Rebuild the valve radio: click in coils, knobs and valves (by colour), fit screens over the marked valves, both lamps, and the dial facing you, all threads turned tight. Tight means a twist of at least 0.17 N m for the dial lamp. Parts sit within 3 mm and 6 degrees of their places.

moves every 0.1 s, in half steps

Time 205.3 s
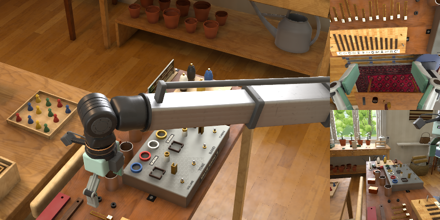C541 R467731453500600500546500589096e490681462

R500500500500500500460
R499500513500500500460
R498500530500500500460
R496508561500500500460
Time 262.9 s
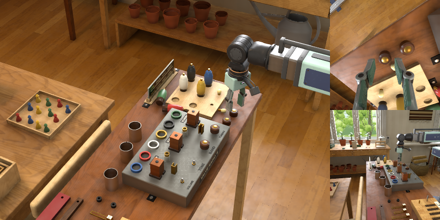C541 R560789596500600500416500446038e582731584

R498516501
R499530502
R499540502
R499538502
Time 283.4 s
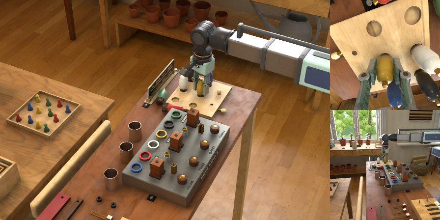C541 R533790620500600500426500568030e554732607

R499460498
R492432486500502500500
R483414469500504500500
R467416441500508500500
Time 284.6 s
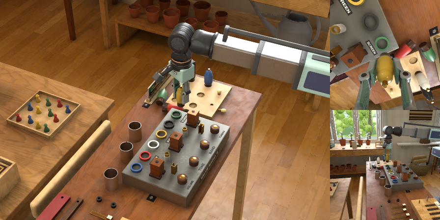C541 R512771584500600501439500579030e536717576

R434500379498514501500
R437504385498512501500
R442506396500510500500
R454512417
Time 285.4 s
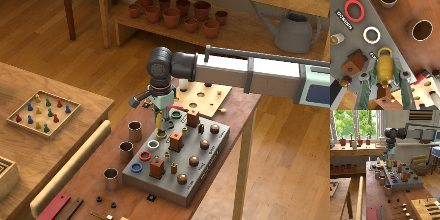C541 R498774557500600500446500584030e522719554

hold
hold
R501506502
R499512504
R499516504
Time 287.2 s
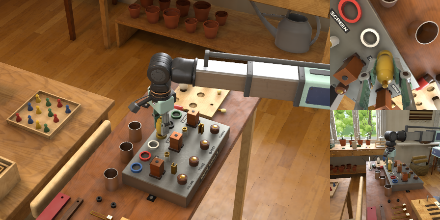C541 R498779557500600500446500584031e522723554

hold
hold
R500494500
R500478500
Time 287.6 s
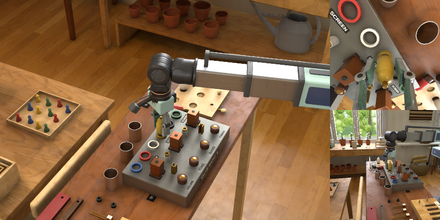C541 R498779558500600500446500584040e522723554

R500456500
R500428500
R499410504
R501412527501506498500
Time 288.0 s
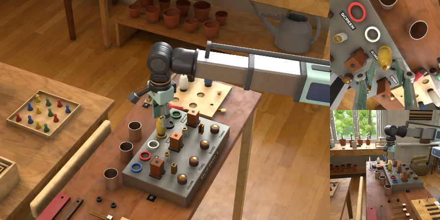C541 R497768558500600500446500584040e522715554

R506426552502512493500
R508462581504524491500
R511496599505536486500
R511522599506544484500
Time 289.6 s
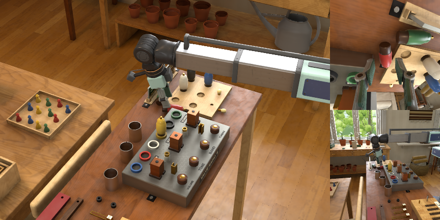C541 R502785599527596508512489599040e510730587

R500502500
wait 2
R501518504
R500536506501498502500
R500548508
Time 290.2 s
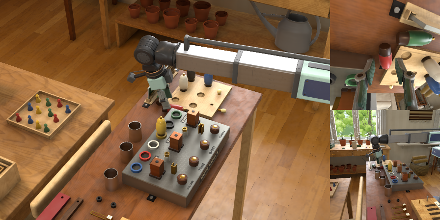C541 R502787600527596508512489599040e511732587

R500546506
R499534504
R499522502
hold
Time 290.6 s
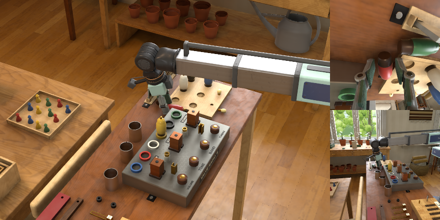C541 R502793601526596508511489599040e511738588

hold
hold
R500500500500500500486
hold
hold
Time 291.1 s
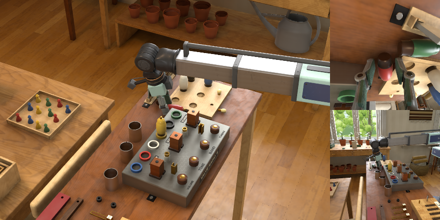C541 R502794601526596508511489599036e511738588

hold
hold
hold
R500500500500500500494
hold
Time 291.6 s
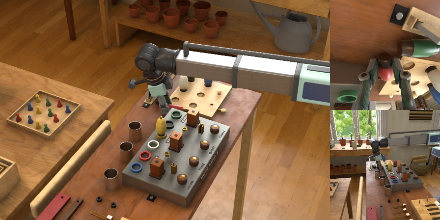C541 R502794601526596508511489599030e511738588

hold
R500482500500496500500
R497462497500492500500
R489442491499476502500
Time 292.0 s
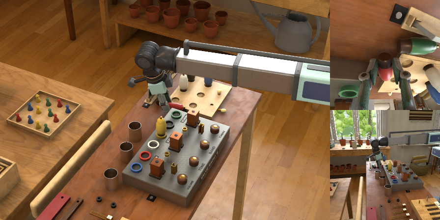C541 R502790600526596509508489599030e511736588

R479436483497460503500
R466450474497446503500
R456466469499438502500
R453486463499434502500
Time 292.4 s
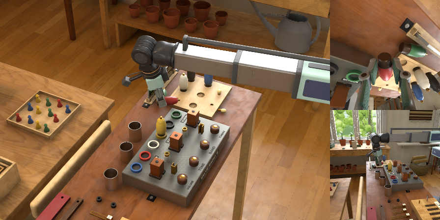C541 R496783596521597514480490597030e509728582

R451500464501432502500
R451510464501430502500
R450518462502432501500
R450530460504436499500
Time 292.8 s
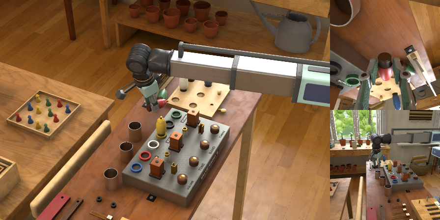C541 R488784590513597521444489582030e506729574

R453542463504444499500
R463550471504458499500
R477548484502474499500
R490536492
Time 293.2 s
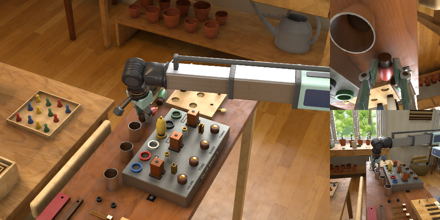C541 R482792586508596526427488567030e502735567

R495524497
R499512498
hold
R500502500
hold
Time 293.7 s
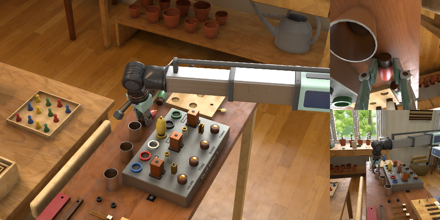C541 R482794586508596526426488567030e502738566

hold
R500502500500500500511
hold
hold
hold
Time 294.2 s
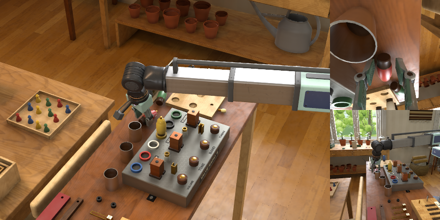C541 R482794586508596526426488567041e502738566

hold
hold
R500488500
R502470499
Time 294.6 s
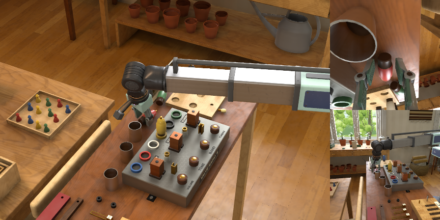C541 R482793586508596526426488567041e502738566

R503454497491500505500
R505446496478500517500
R508454500462498527500
R507462504450496537500
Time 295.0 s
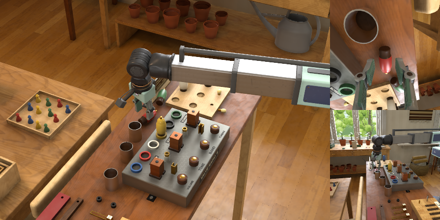C541 R483785585499599513427490568041e506730570

R508474508443496541500
R507482511439496544500
R510486512439496544500
R511490516440496546500
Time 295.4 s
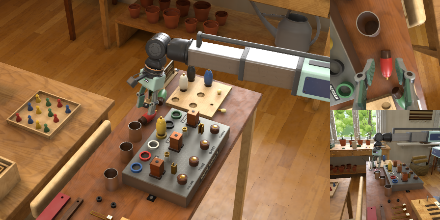C541 R484783587476595480427496568041e520728587

R511494518442496545500
R509498518445498542500
R509506516454498536500
R508514512464498529500
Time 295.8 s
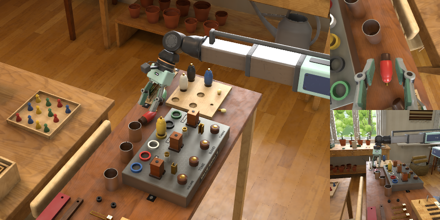C541 R486783590457578454426499568041e532736603

R505518509476498519500
hold
hold
R500500500498500501500
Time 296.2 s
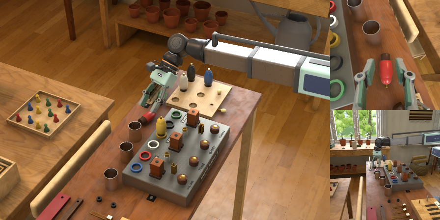C541 R486784590453571448426500567041e535742608

hold
R500500500
R500504500
R500524500
R500546500
R500558500
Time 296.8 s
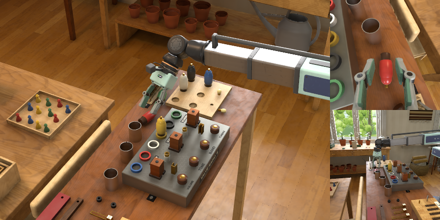C541 R486787591453571448426500567041e535745608

R500558500
R501542502
R501526502
hold
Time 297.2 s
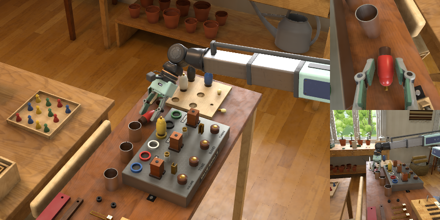C541 R486795591453571448426500567041e535751608

R500504500
hold
R500500500500500500460
hold
hold
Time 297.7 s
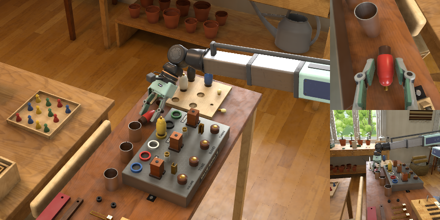C541 R486796591453571448426500567041e535752609

hold
hold
hold
hold
hold
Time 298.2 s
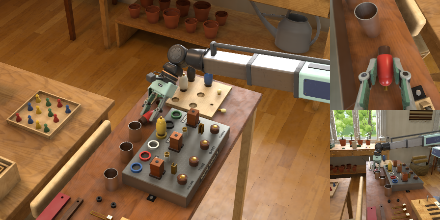C541 R486796591453571448426500567030e535752609

R499480498
R499458498504498501500
R500428492515496500500
R500406485527494499500
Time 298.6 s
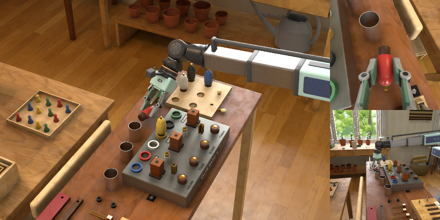C541 R486789590453573450425497566030e535747608

R500394471545490496500
R498396457558486492500
R498412440568482490500
R497430430569480487500
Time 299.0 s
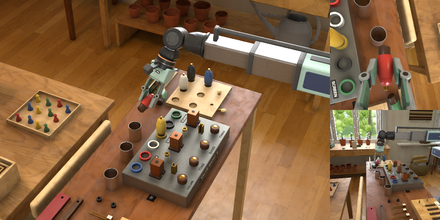C541 R486772583460587472420481557030e533726593

R498452426570478485500
R500466423570478483500
R499480421571478480500
R499486419569478479500
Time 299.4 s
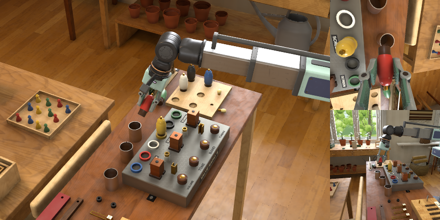C541 R486767571470595504411471536030e528716567

R499492419568476475500
R499494419567476471500
R498494416566478469500
R498494411566478467500
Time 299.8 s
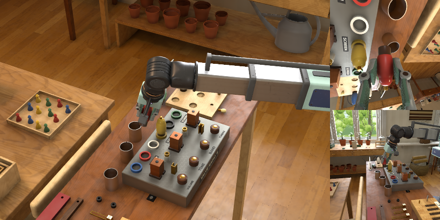C541 R486766557482591537404476514030e522716539

R498496401565480465500
R497498393563480464500
R496510389553484467500
R496524395542488472500
